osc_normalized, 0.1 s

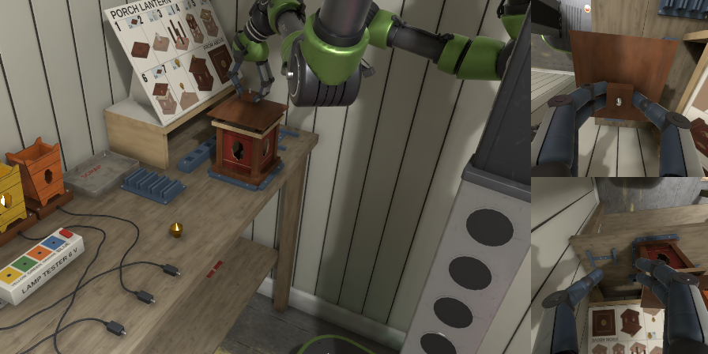R 357 -273 216, 34 5 -94, -15 99 0, 46, tips 0 -32 146, 12 31 146, -12 31 147. L 488 -121 225, -2 0 -100, 99 15 -2, 28, tips 0 23 145, 12 -23 146, -12 -23 146. Base. Camera -115 742 668, 44 -71 -55, -83 -56 6

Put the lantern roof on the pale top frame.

[0.000, 0.000, 0.000, 0.000, 0.000, 0.000, 0.28, 0.000, 0.000, 0.000, 0.000, 0.000, 0.000, 0.000, 0.000, 0.000, -0.002, 0.003, -0.017, 0.006, 0.003, -0.002, 0.78, 0.000, 0.000, 0.000, 0.000, 0.000, 0.000, 0.000, 0.000, 0.000, 0.000, 0.000, 0.000]
